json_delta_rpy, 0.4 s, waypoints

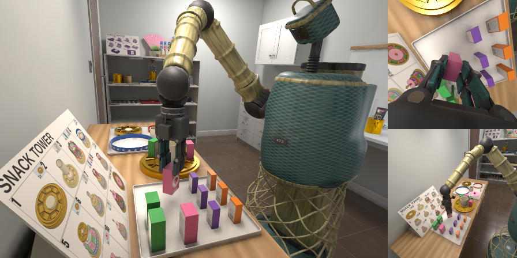R 722 -26 126, 0 0 -100, -50 86 0, 31. Camera 1007 442 400, -58 -76 -29, -80 60 5

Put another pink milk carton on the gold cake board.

{"arm": {"position": {"x": -13.5, "y": -66.0, "z": 5.3}, "rotation": {"roll": -0.1, "pitch": 0.1, "yaw": -37.9}, "grip": 0.25}}
